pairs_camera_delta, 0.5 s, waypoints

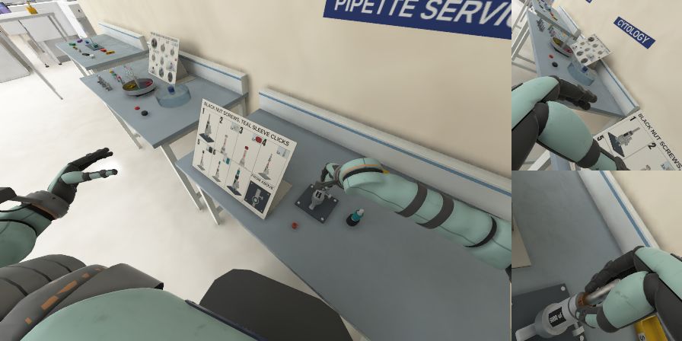R 226 43 565, -2 60 80, 16 -79 59, 15, tips 13 24 104, 18 53 105, 3 51 104. L -352 -21 413, 77 -45 46, 64 52 -56, 81, tips 13 10 103, 18 -89 104, 3 -89 105. Base. Camera 624, -3 -64 -77

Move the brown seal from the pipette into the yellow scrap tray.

R: position x=-1 y=+2 z=+1 rotation rx=-0.1 ry=+0.0 rz=+0.0 grip=-15 thumb thumb_x=+4 thumb_y=+34 thumb_z=-17 index index_x=-1 index_y=-22 index_z=-9 middle middle_x=+1 middle_y=-9 middle_z=-4 | L: position x=+0 y=+0 z=+0 rotation rx=-0.1 ry=-0.1 rz=+0.0 | base forward=+0 left=+0 turn_left=+0.0
